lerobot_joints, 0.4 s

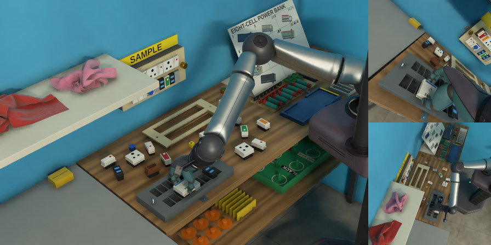R joints -44 77 58 82 72 -76 -60, 272 548 54, 1 -1 -100, 98 21 0, 39, tips 14 20 124, 23 74 125, 7 75 125, -10 43 56, -22 41 51. Torso joints 740. Base. Camera -805 1108 1148, 72 -39 -57, -50 -86 -5
{"j1.pos": -44.3, "j2.pos": 77.4, "j3.pos": 57.9, "j4.pos": 82.2, "j5.pos": 72.4, "j6.pos": -76.4, "j7.pos": -60.4, "grip.pos": 41, "thumb_x.pos": 14.4, "thumb_y.pos": 20.3, "thumb_z.pos": 124.0, "index_x.pos": 23.1, "index_y.pos": 74.3, "index_z.pos": 125.2, "middle_x.pos": 6.7, "middle_y.pos": 74.7, "middle_z.pos": 124.7, "ring_x.pos": -10.2, "ring_y.pos": 43.0, "ring_z.pos": 56.4, "little_x.pos": -21.6, "little_y.pos": 41.5, "little_z.pos": 51.2, "t1.pos": 740.3, "forward.pos": 0.0, "left.pos": 0.0, "turn_left.pos": 0.0}

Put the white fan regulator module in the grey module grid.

{"j1.pos": -45.2, "j2.pos": 79.9, "j3.pos": 56.2, "j4.pos": 80.5, "j5.pos": 70.9, "j6.pos": -75.0, "j7.pos": -59.4, "grip.pos": 26, "thumb_x.pos": 16.7, "thumb_y.pos": 46.2, "thumb_z.pos": 117.0, "index_x.pos": 21.7, "index_y.pos": 60.8, "index_z.pos": 122.3, "middle_x.pos": 6.3, "middle_y.pos": 62.1, "middle_z.pos": 121.1, "ring_x.pos": -10.5, "ring_y.pos": 42.3, "ring_z.pos": 55.7, "little_x.pos": -21.2, "little_y.pos": 41.5, "little_z.pos": 51.5, "t1.pos": 739.8, "forward.pos": -0.2, "left.pos": 0.0, "turn_left.pos": 0.0}
